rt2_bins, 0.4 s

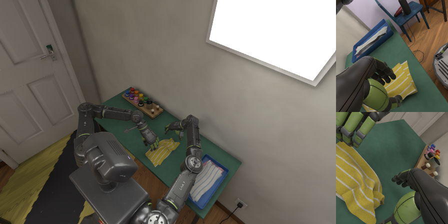R 553 108 66, 0 -1 -100, -22 98 -1, 96, tips 15 -10 123, 21 103 125, 4 105 125, -13 105 122, -27 102 104. L 372 156 78, 0 -2 -100, -2 100 -2, 36, tips 15 -21 124, 21 -72 125, 4 -72 125, -13 -73 122, -28 -75 109. Base. Camera -64 -327 1076, 54 43 -72, 66 -75 5

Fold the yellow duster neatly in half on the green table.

0 128 122 130 129 129 120 109 128 140 128 128 115 128 128 115 128 128 115 128 128 116 131 128 112 130 128 128 128 164 128 128 128 128 128 128 128 129 128 128 128 128 128 128 128 128 128 128
